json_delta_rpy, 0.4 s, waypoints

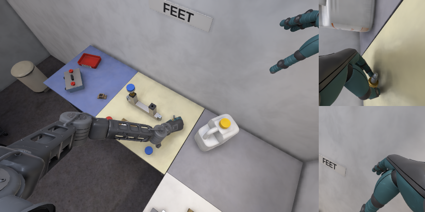R 618 -43 1415, 21 49 -84, 91 22 36, 96, tips 15 -12 123, 21 106 124, 4 106 125, -13 107 122. L 560 152 807, 58 41 -71, -58 82 0, 17, tips 15 -24 125, 15 -69 126, 6 -43 74, -10 -40 66. Camera 214 35 1674, 39 25 -89, 55 -84 0

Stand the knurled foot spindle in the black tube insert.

{"right": {"position": {"x": 0.0, "y": 0.1, "z": -0.2}}, "left": {"position": {"x": -0.3, "y": 0.3, "z": 0.2}, "grip": 0.00, "thumb": {"thumb_x": 0.1, "thumb_y": -8.1, "thumb_z": 0.0}, "index": {"index_x": 0.6, "index_y": 8.8, "index_z": 0.1}, "middle": {"middle_x": 0.0, "middle_y": -0.5, "middle_z": -0.3}, "ring": {"ring_x": 0.0, "ring_y": 0.3, "ring_z": -0.4}}}
